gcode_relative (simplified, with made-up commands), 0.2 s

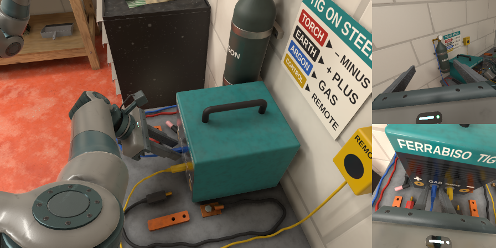R 623 24 65, 66 5 -75, 7 -100 0, 33. L 513 410 404, 91 -41 -10, -42 -90 -11, 128. Camera 590 -384 670, 10 63 -77, 99 -14 1

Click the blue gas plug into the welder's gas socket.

T1 G91 G1 X1.6 Y-0.3 Z2.9 A0.0 B0.0 C0.0 S34.3
T2 G91 G1 X-0.7 Y-0.3 Z0.3
